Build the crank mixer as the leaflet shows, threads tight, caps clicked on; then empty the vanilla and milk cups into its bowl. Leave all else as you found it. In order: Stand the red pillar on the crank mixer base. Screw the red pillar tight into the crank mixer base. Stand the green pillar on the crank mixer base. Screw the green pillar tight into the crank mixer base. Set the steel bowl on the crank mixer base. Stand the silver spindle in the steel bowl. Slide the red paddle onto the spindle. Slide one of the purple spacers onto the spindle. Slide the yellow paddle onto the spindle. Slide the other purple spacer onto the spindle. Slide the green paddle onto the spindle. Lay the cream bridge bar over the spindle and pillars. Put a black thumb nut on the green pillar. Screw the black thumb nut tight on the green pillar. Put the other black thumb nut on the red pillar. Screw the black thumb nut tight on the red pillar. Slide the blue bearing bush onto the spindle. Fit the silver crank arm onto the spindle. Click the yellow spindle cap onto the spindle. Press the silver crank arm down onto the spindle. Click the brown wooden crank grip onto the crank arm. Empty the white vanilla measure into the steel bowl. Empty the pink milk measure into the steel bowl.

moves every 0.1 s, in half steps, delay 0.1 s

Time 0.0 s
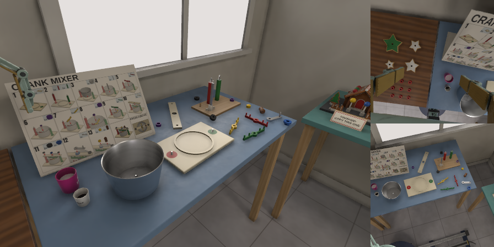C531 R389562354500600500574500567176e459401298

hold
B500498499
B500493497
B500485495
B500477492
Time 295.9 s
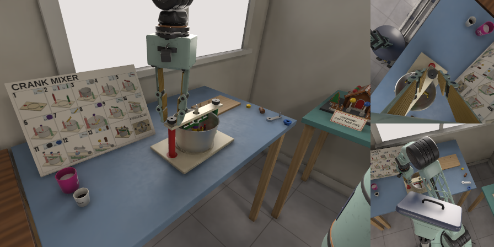C531 R495578398499600500403499522041e553395369

R500500500503420501500
R500500500501418502500
R500500500500418500500
R500500500500420500500
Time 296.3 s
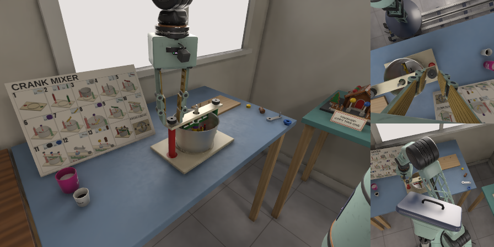C531 R495578399499600500411499455041e553395368

R500500500500424500500
R501500502500450500500
R500500500500480500500
hold
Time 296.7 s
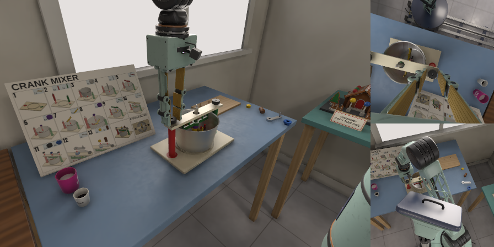C531 R495578399499600500439499421041e553395369

R500500500500502500478
hold
hold
hold
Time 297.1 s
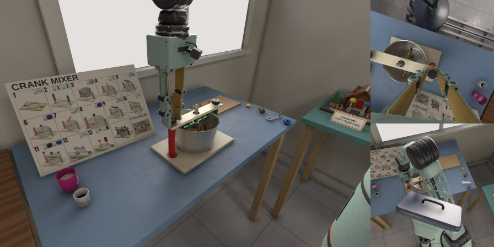C531 R495578398499600500439499421031e553395369

hold
hold
R500500500500504500500
R500500500500530500500
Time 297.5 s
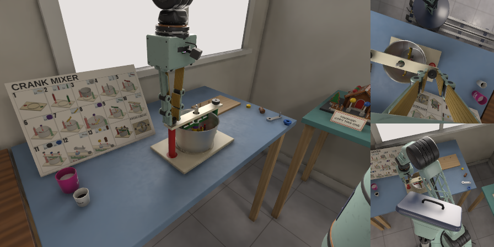C531 R495578398499600500438499421029e553395369

R500500500500562500500
R500502500500578500500
R500502500500580500500
R500502500500582500500
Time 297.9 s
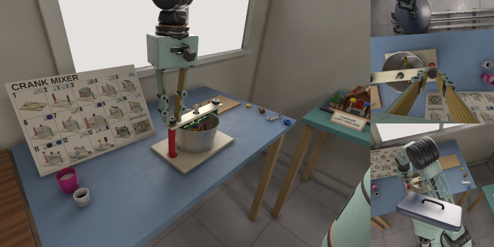C531 R495578398499600500407499463029e553395368

R500502500498582501500
R500500500498580501500
R500500500498580501500
R500500500498582501500
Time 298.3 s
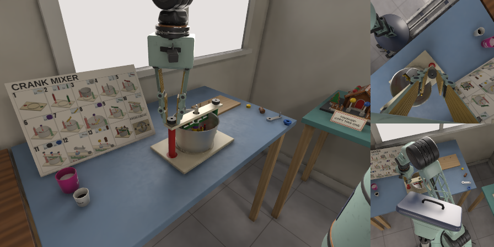C531 R495578398499600500401499515029e553395368

R498500501498582501500
R498500501498580501500
R498500501500580500500
R498500501500582500500
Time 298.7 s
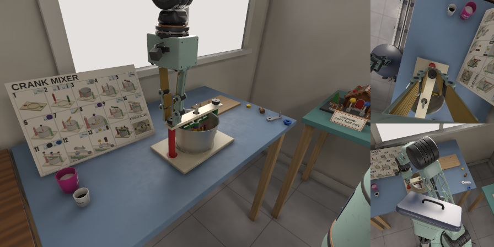C531 R495578398499600500433500574029e553395368

R498500501500582500500
R498500501498580501500
R498500501498580501500
R498502501500582500500
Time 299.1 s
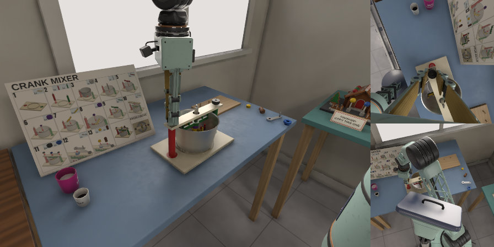C531 R495578398499600500487500599029e553395369

R498502501500582500500
R498500501500580500500
R498500501498580501500
R498500501498580501500
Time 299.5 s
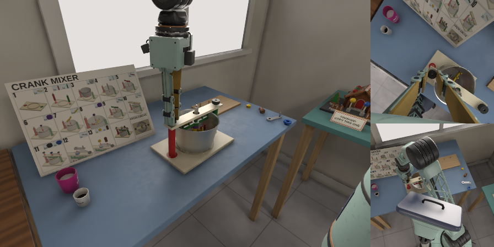C531 R495578398499600500546500589029e553395368

R498500501498582501500
R498500501498582501500
R498500501498582501500
R498500501498582501500
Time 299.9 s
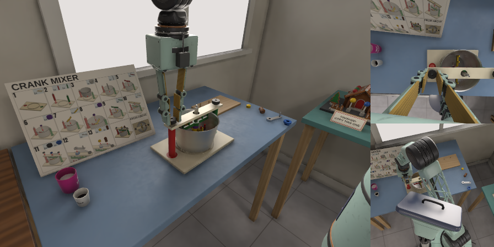C531 R495579398500600500585500553029e553395368

R499500503498580501500
R499500503498580501500
R499500503498582501500
R498500501499582503500
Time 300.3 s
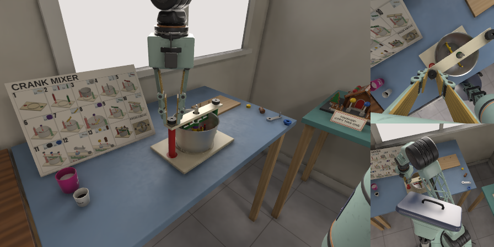C531 R495579398500600500599500487029e553395368

R498500501499580503500
R499500503499580503500
R499500503499582503500
R501500502499582503500
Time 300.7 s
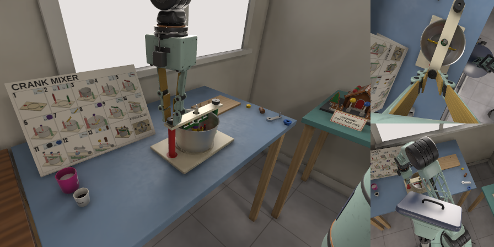C531 R495579398500600500579500439029e553396368

R501500502499582503500
R501500502499580503500
R500500500501580502500
R500500500500580500500
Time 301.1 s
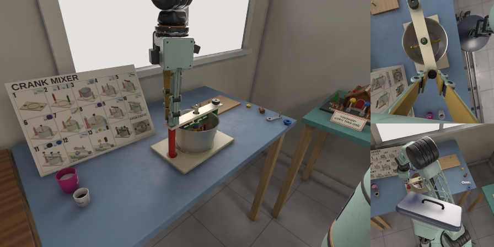C531 R495579398499600500522500403029e553395368

R501500502500582500500
R501500502500578500500
R500500500501550502500
R500500500500518500500
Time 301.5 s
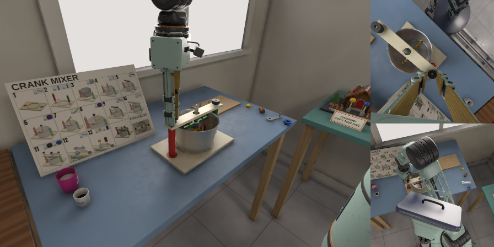C531 R495579398499600500471500404029e553395368

hold
hold
R501500502500500500512
hold
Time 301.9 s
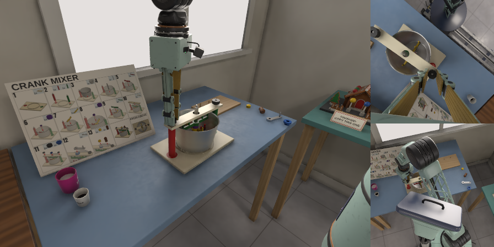C531 R495579398499600500470500405029e553395369

hold
hold
R499500498500496500500
R499500498501468502500
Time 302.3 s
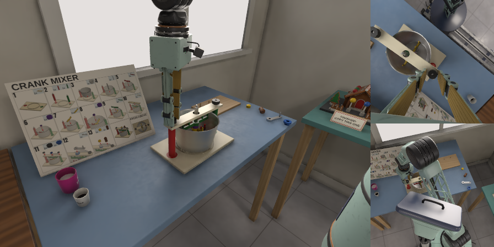C531 R495579398499600500471500404041e553395369

R500500500501436502500
R500500500500420500500
R500502500502418499500
R500502500502416499500
